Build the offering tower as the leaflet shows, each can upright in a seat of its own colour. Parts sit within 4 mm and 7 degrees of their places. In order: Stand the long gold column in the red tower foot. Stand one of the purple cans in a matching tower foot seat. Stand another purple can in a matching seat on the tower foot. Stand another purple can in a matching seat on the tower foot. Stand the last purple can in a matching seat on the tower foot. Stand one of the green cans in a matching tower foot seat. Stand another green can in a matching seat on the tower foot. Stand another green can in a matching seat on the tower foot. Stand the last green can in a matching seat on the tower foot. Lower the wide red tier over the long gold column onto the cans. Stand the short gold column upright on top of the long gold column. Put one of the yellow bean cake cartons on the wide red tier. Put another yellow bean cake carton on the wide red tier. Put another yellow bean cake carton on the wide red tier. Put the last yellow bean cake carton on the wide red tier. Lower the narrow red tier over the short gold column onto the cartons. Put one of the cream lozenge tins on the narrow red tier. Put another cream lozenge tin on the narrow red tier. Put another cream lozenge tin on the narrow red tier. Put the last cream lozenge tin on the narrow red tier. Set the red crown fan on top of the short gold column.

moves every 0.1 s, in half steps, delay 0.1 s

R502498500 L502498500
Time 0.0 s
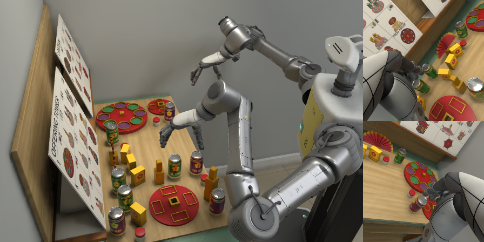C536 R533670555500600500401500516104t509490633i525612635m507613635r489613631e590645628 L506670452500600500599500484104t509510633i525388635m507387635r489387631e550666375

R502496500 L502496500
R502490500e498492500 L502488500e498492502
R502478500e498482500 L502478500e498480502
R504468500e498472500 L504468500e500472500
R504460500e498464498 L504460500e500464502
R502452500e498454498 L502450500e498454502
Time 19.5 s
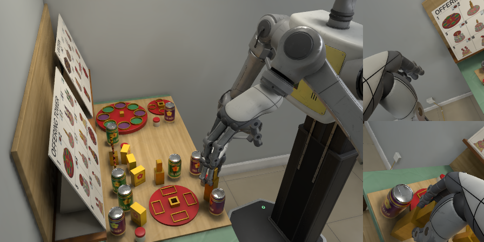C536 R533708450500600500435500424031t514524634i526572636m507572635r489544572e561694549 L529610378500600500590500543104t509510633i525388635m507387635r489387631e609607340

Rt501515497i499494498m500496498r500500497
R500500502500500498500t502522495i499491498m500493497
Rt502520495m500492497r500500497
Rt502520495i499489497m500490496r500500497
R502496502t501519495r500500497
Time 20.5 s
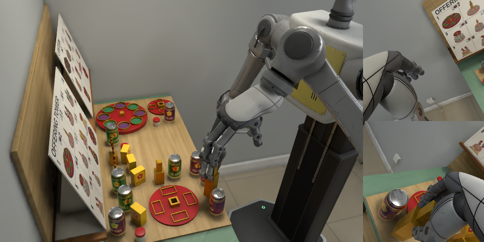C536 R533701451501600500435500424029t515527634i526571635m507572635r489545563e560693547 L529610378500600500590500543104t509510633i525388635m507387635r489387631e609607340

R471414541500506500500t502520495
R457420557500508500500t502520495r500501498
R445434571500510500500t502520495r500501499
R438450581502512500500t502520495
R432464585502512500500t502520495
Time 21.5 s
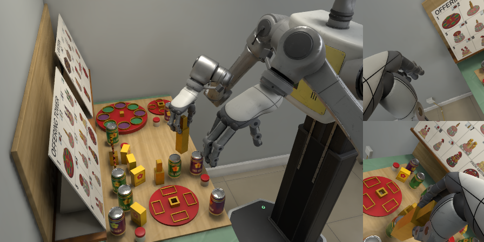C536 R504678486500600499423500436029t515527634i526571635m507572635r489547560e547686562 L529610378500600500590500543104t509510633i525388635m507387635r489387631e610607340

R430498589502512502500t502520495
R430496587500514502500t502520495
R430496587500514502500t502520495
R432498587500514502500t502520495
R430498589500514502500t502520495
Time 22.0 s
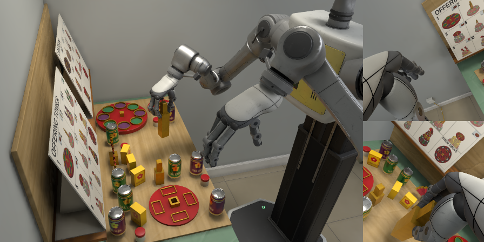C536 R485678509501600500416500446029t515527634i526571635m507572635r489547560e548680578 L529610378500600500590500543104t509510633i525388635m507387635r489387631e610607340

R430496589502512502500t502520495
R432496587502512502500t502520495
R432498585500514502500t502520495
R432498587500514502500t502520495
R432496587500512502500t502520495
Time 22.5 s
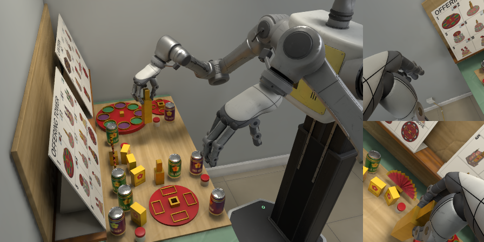C536 R466678532500600499410500456029t515527634i526571635m507572635r489547560e548674589 L529610378500600500590500543104t509510633i525388635m507387635r489387631e609607340

R432498587500512502500t502520495
R432502585502514502500t502520495
R432504585502514502500t502520495
R430510585502514502500t502520495
R432518583500512502500t502520495e476484498
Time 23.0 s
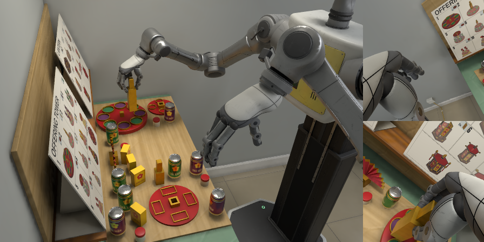C536 R448678556500600499406500466029t515527634i526571635m507572635r489547560e544667594 L529610379500600500590500543104t509510633i525388635m507387635r489387631e609607340

R437530577500512502500t502520495
R447540567502510502500t502520494
R463546547502508502500t502520494
R479548528t502520495
R492544510502502502500t502520495
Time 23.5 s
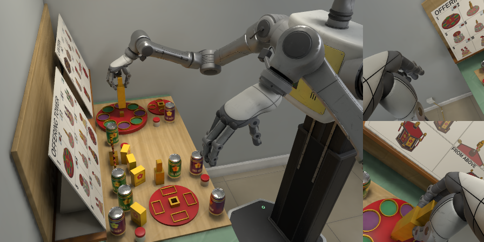C536 R433688573501600499403500475029t515527634i526571635m507572635r489547560e540664594 L529610379500600500590500543104t509510633i525388635m507387635r489387631e609607340

R500534502t502520495
R504518498t502520495
R504504498t502520495
Rt502520495
Rt502520495
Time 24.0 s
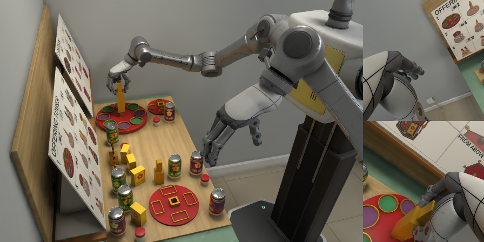C536 R433695574500600500403500475029t515527634i526571635m507572635r489547560e541666593 L529610379500600500590500543104t509510633i525388635m507387635r489387631e609607340

Rt502520495
Rt502520495
R504496496t502520495
Rt502520495
Rt502520495
Rt502520495
Rt502520495
Rt502520495
R502498498500502500500t502520495
Rt502520495
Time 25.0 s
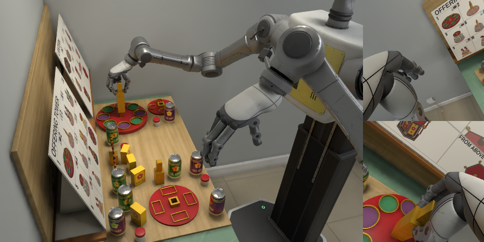C536 R433695574500600500403500475029t515527634i526571635m507572635r489547560e541666593 L529610379500600500590500543104t509510633i525388635m507387635r489387631e609607340

R500502500500502498500t502520495
R500504500500502498500t502520495
R502506500t502520495
R502506500500502500500t502520495
R502508500t502520495
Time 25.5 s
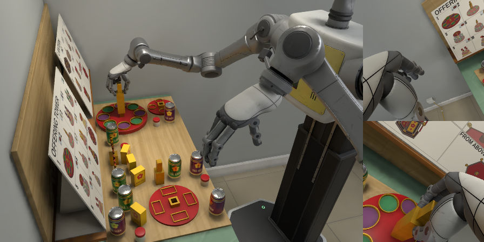C536 R432696573501600500403501477029t515527634i526571635m507572635r489547560e540667592 L529610379500600500590500543104t509510633i525388635m507387635r489387631e609607340

R504508500t502520495
R504508500t502520495
R502508500t502520495
R502508500t502520495
R502506500t502520495
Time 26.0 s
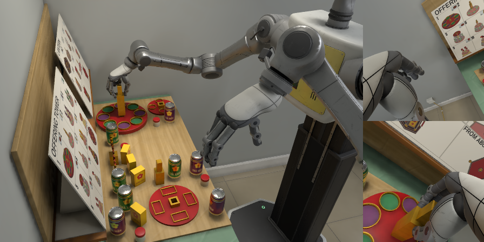C536 R432699574501600500403501477029t515527634i526571635m507572635r489547560e541667591 L529610379500600500590500543104t509510633i525388635m507387635r489387631e609607340

R504506500t502520495
R504508500t502520495
R502506500t502520495
R502504498t502520495
R502502498t501510498i499495499m500495499
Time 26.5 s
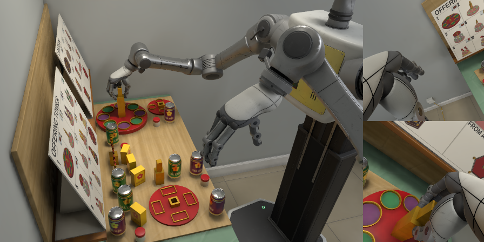C536 R432702574501600500403501477029t515527634i526571635m507572635r489547560e541668591 L529610379500600500590500543104t509510633i525388635m507387635r489387631e609607340

Rt500500501i500499500m500499500
R504500500t500499500i500501500m500501500
Ri500501500
Rt500500499i500501500m500501500
R502498500i500501500m500501500
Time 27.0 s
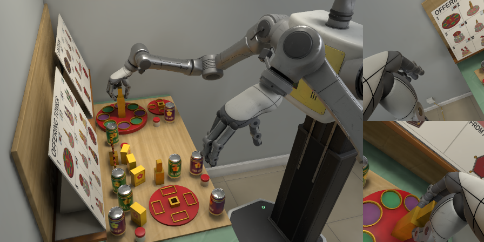C536 R432703573501600500403501477032t514524634i526573635m507573635r489547560e542669591 L529610379500600500590500543104t509510633i525388635m507387635r489387631e609607340

Rt499496500i500506500m500506500
Rt499492500i500510500m500510500r500498505
Rt499492500i500510500m500510500r500497507
Rt499496500r500498508
Rr500499506
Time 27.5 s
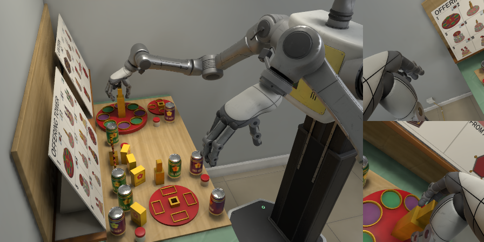C536 R432703574501600500403501477050t513517634i526583636m507584635r489544566e542669591 L529610379500600500590500543104t509510633i525388635m507387635r489387631e609607340

R502490500r500500504
R502478500
R504460500r500500501
R506444500r500500501
R510428500t500497500i500503500m500503500
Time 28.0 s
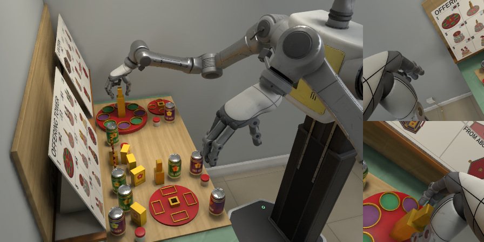C536 R433697574501600500403501477052t513517634i526584636m507585635r489544571e541667592 L529610379500600500590500543104t509510633i525388635m507387635r489387631e609607340

R518414500500502500500t499494500i500507500m500507500
R530410499t499491500i500509500m500509500
R546420499500504500500
R562444501500506500500
R576470501500508500500
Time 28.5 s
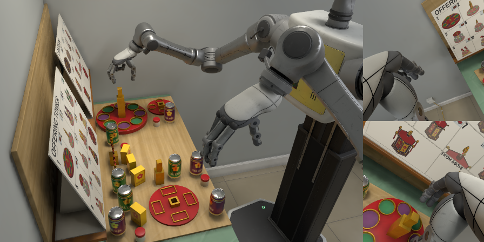C536 R440677574500600500402500480069t512508634i526593636m507594635r489544571e541663597 L529610379500600500590500543104t509510633i525388635m507387635r489387631e609607340

R588500500500508498500e560530511
R596524500500510498500
R598542500500510498500
R596554500500510498500
R592560500498508498500
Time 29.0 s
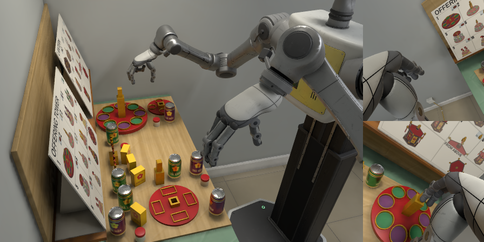C536 R463681574499600500401499488070t512508634i526594636m507594635r489544571e560671601 L529610379500600500590500543104t509510633i525388635m507387635r489387631e609607340

R592562498500508498500
R590560500500508498500
R584558500500508500500
R572552501500508500500
R558546499500506498500
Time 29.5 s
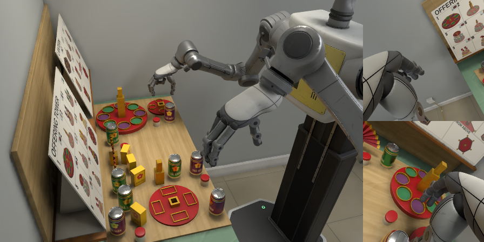C536 R483695574499600500400499495070t512508634i526594636m507594635r489544571e586680598 L529610379500600500590500543104t509510633i525388635m507387635r489387631e609607340

R540538499500504498500
R522532502
R510522500
hold
hold
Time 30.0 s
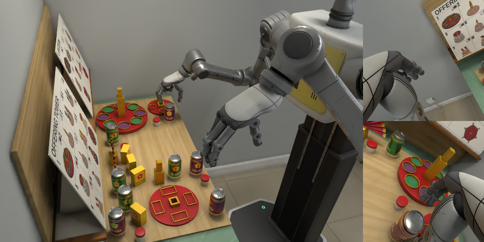C536 R492705573500600500400500499070t512508634i526594636m507594635r489544571e598682594 L529610378500600500590500543104t509510633i525388635m507387635r489387631e609607340

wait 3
R500498502
hold
R500500502
hold
hold
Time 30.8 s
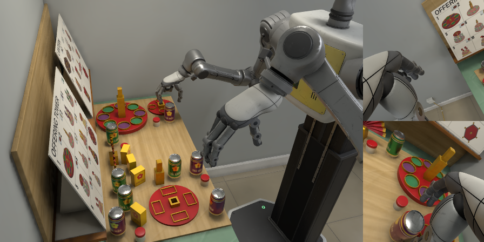C536 R492705574500600500400500499070t512508634i526594636m507594635r489544571e598682594 L529610378500600500590500543104t509510633i525388635m507387635r489387631e609607340

R502508500
R502522500t500502500i500499500m500498500
R502532500t501506500i500495500m500495500
R502534500
R502530500i500495500m500495500
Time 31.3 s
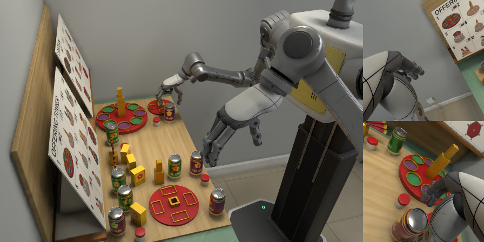C536 R492709574500600500400500498067t512510634i526592636m507592635r489544571e600683592 L529610378500600500590500543104t509510633i525388635m507387635r489387631e609607340

R504524500t501504500i500495500m500495500
R504514500i500495500m500495500
Rt501504500i500495500m500495500
Rt501504500i500495500m500495500
Rt501504500i500499500m500495500
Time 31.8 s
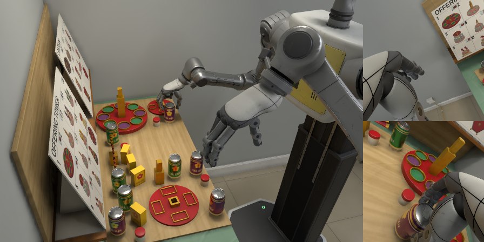C536 R492715573500600500400500498053t513516634i526585636m507585635r489544571e601684590 L529610378500600500590500543104t509510633i525388635m507387635r489387631e609607340

Rt501504500m500495500
Ri500497499m500498499
Rt501512498i499493499m500495498r500500497
Rt501519496i499490498m499491497
Rt501520496r500500497
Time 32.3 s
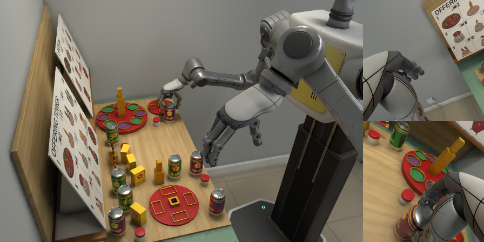C536 R492715573500600500400500499047t513518634i526582635m507582635r489544571e601684590 L529610378500600500590500543104t509510633i525388635m507387635r489387631e609607340

Rt501520496i499489498m500489497r500500497
Rt501519496r500500497
Rt501519496r500500497
R500496500t501520496r500501497
R500484502t501520496r500501497
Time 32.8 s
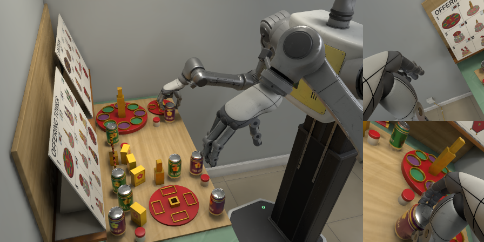C536 R492715573500600500400500499046t514520634i526582635m507581635r489544566e601684590 L529610378500600500590500543104t509510633i525388635m507387635r489387631e609607340

R498470502t501520496r500501497
R484454506t501520496r500501497
R464444511t501520496
R438444521500498500500t501520496i499489499r500501498
R417452530t501520496r500501499
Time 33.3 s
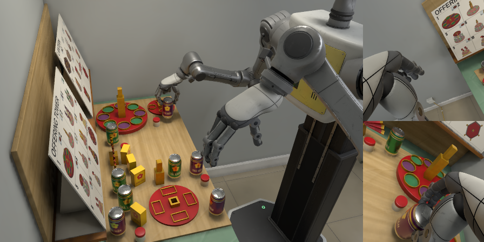C536 R488707575500600500400500498046t514520634i526582635m507581635r489545561e595682594 L529610378500600500590500543104t509510633i525388635m507387635r489387631e609607340

R403462534500498502500t501520496
R397470536500498502500t501520496
R397478536500496502500t501520496
R397482536t501520496
R397486536502498502500t501520496
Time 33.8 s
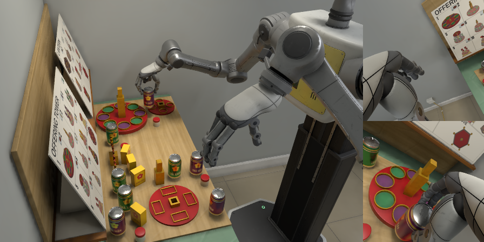C536 R463698584500600499400500496045t514520634i526581636m507580635r489546560e570676599 L529610379500600500590500543104t509510633i525388635m507387635r489387631e609607340

R397490536502498502500t501520496
R399496534t501520496m499491498
R407504530500498504500t501520496
R424514525t501520496
R446522519502498504500t501520496
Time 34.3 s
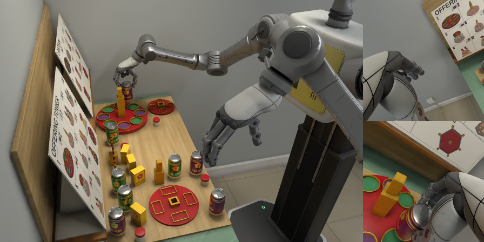C536 R438697592501600499400501494045t514520634i526581636m507580635r489546560e546666597 L529610379500600500590500543104t509510633i525388635m507387635r489387631e610607340

R472528511t501520496
R490526502t500520496
R502518500t500520496
Rt500520496
Rt500520496
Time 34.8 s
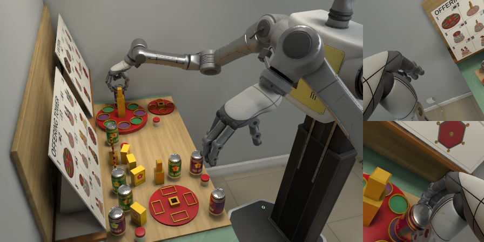C536 R428704596499600500400499493045t514520634i526582636m506580635r489546560e540664594 L529610379500600500590500543104t509510633i525388635m507387635r489387631e610607340

Rt500520496
Rt500520496
R502496498t500520496
Rt500520496
R504494496t500520496
Rt500520496
R504496498t500520496
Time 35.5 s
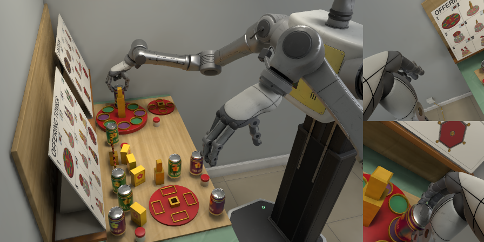C536 R428704595499600500400499493045t514520634i526582636m506580635r489546560e540664594 L529610379500600500590500543104t509510633i525388635m507387635r489387631e610607340

Rt500520496
Rt500520496
Rt500520496
R502496500498500500500t500520496
R502496500496498498500t500520496m500491498
R502496500t500520496
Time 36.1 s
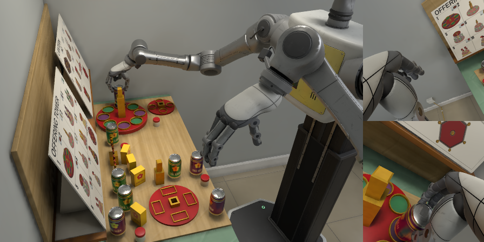C536 R428705595499600499400499493045t514520634i526582636m506580635r489546560e540665594 L529610379500600500590500543104t509510633i525388635m507387635r489387631e610607340

R502496500496500500500t499520496
R502498498t499520496
R502498500496500500500t499520496
R502500500t499520496
R502502500498500500500t499520496
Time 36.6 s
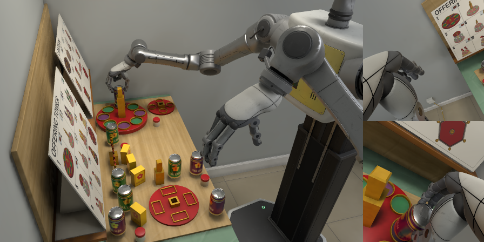C536 R428705596500600496400500492045t514520634i526581636m507580635r489546560e540664594 L529610379500600500590500543104t509510633i525388635m507387635r489387631e610607340

R502504498t499520496
R502504498t499520496
R502506498t499520496
R504504498t499520496
R504502500t499520496
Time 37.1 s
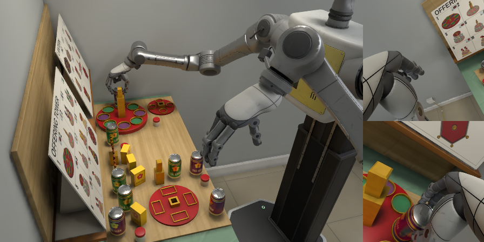C536 R427707595500600495400500492045t514520634i526581636m507580635r489546560e539664593 L529610379500600500590500543104t509510633i525388635m507387635r489387631e610607340

R504500500t499510499i499494499m500495499
R502500500t500501500i500499500m500499500
Rt500499500i500501500m500501500
hold
Rt500500499i500502500m500502500
hold
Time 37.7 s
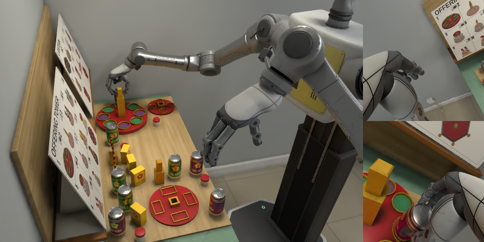C536 R427708595500600495400500492049t513517634i526583636m507581636r489546560e539665593 L529610379500600500590500543104t509510633i525388635m507387635r489387631e610607340

Rt499496500i500505500m500505500r500500501
Rt499492500i500507500m500508500r500498505
Rt498488500i500510500m500511500r500497507
Rt499493500r500497507
Rt500498501r500499506
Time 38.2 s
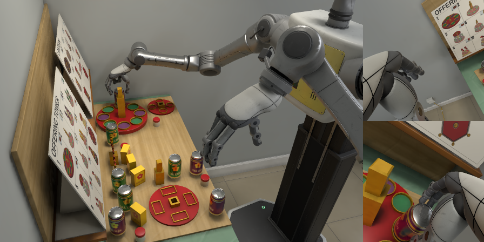C536 R427709596500600495400500492060t512512634i526589636m507588636r489545563e539665593 L529610379500600500590500543104t509510633i525388635m507387635r489387631e610607340

Rr500500504
R504490498t500501500
R504476498r500500501
R504456498r500500501
R504440496
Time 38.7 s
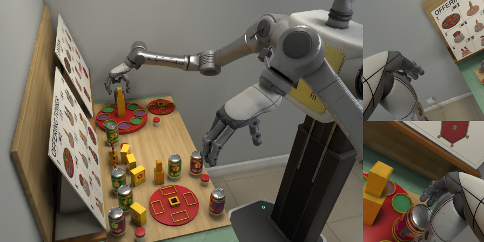C536 R427708595500600495400500492070t512508634i526594636m507594636r489543571e539664594 L529610379500600500590500543104t509510633i525388635m507387635r489387631e610607340

R510424490500498500500
R518410484500496500500
R529404471500492500500e502488516
R541408455500490500500
R555424439500488500500
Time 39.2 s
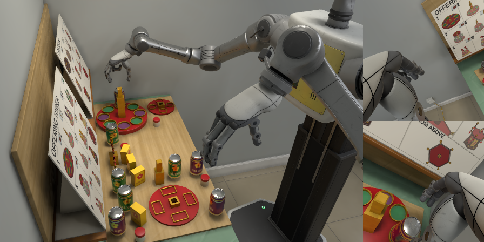C536 R430689593500600496400499491071t512508634i526594636m507594636r489543571e540661598 L529610379500600500590500543104t509510633i525388635m507387635r489387631e609607340

R565446427500484500500
R572472419500482498500
R576490415500482498500
R576504413500482498500
R576516413500480498500
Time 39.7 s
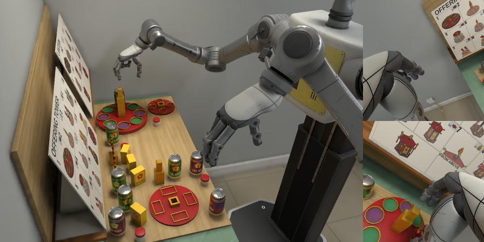C536 R447675573499600497403498476071t512508634i526594636m507594636r489543571e548664601 L529610379500600500590500543104t509510633i525388635m507387635r489387631e609607340

R574522415500480498500
R574524415498482498500
R574524415498482500500
R574526415500482500500e532532477
R576526415500482498500e529532473
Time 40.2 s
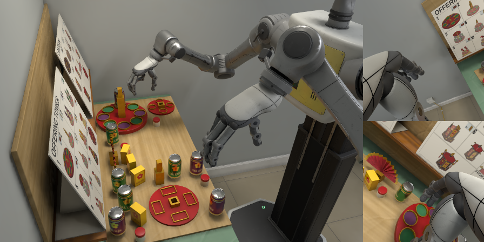C536 R465680551499600498408498461071t512508634i526594636m507594636r489543571e557672598 L529610379500600500590500543104t509510633i525388635m507387635r489387631e609607340

R574524417500482498500e525530474
R574524417500482500500
R574526417500482500500
R574526415500480498500
R572524417500482498500
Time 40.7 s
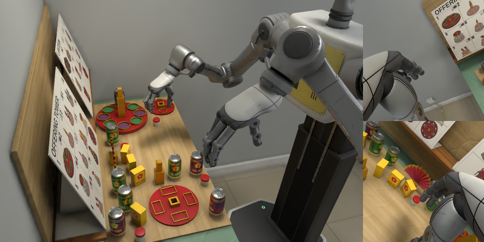C536 R485687528499600499415498447071t512508634i526594636m507594636r489543571e565680592 L529610378500600500590500543104t509510633i525388635m507387635r489387631e609607340

R574524417500482500500
R574524419500482500500
R574526419500482498500
R572526419500482498500e519528452
R570526419500482500500
